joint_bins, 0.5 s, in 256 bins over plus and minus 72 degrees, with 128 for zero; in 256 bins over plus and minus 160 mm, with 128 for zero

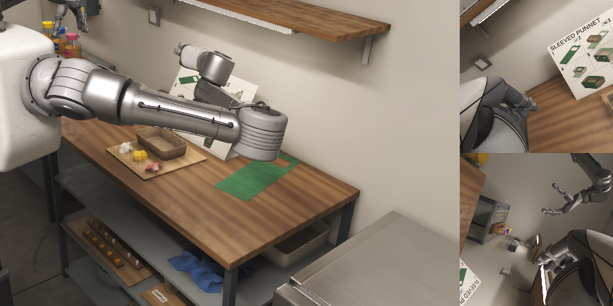R joints 46 73 -54 126 14 -7 -12, 636 -142 428, 92 31 -25, -28 95 12, 104, tips 9 -10 133, 25 112 135, 7 113 135, -11 113 131. L joints 37 71 -9 131 67 -97 51, 566 367 428, 0 0 -100, -100 0 0, 104, tips 9 10 133, 25 -112 135, 6 -113 135, -11 -113 131. Torso joints 865. Base. Camera -560 -1036 903, 74 48 -47, 57 -82 6

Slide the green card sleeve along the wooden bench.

114 133 128 133 180 86 162 255 128 128 128 128 128 128 128 128 128 128 128 128 128 128 128 128 128 128 128 255 128 128 128 128 128 128 128 128 128 128 128 128 128 128 128 128
